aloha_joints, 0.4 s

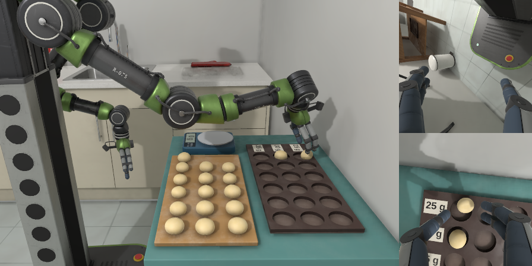R joints -3 46 56 41 -88 82, 782 -104 913, 32 4 -95, 14 -99 0, 55, tips 0 -37 145, 12 36 146, -12 35 146. L joints -5 -52 126 0 -74 -71, 148 129 713, 16 -63 -76, -19 74 -65, 126, tips 0 75 145, 12 -74 147, -12 -74 147. Torso joints 577. Base. Camera 383 -1051 1351, 5 93 -38, 100 -6 -2
[-0.079, -0.915, 2.203, 0.008, -1.286, -1.242, 1.00, 0.000, 0.075, 0.145, 0.012, -0.074, 0.147, -0.012, -0.074, 0.147, -0.057, 0.807, 0.985, 0.722, -1.539, 1.440, 0.44, 0.000, -0.037, 0.145, 0.012, 0.036, 0.146, -0.012, 0.035, 0.146, 0.577, 0.000, 0.000, 0.000]

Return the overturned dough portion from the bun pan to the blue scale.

[-0.078, -0.914, 2.203, 0.008, -1.287, -1.242, 1.00, 0.000, 0.075, 0.145, 0.012, -0.074, 0.147, -0.012, -0.074, 0.147, -0.057, 0.835, 0.909, 0.725, -1.524, 1.414, 0.38, 0.000, -0.032, 0.145, 0.012, 0.031, 0.146, -0.012, 0.031, 0.146, 0.577, 0.000, 0.000, 0.000]
